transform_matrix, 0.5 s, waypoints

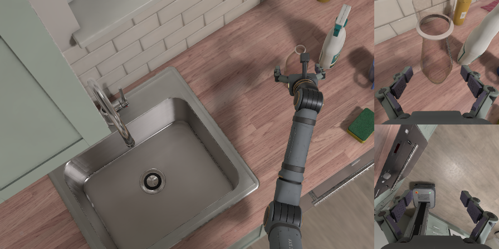R 642 -216 1047, 0 0 -100, 0 -100 0, 106. L 744 355 1028, 72 26 -65, 34 -94 0, 106. Camera -28 311 2549, 31 19 -93, 32 -94 -8
right matrix: 1.000 0.000 -0.001 0.642 0.000 -1.000 -0.002 -0.216 -0.001 0.002 -1.000 1.047; gripper: 0.106
left matrix: 0.609 0.341 0.716 0.744 0.221 -0.940 0.260 0.355 0.762 -0.001 -0.648 1.028; gripper: 0.106

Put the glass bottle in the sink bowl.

right matrix: 1.000 0.000 -0.001 0.641 0.000 -1.000 -0.001 -0.216 -0.001 0.001 -1.000 1.047
left matrix: 0.606 0.340 0.719 0.757 0.220 -0.940 0.260 0.360 0.764 0.000 -0.645 1.016
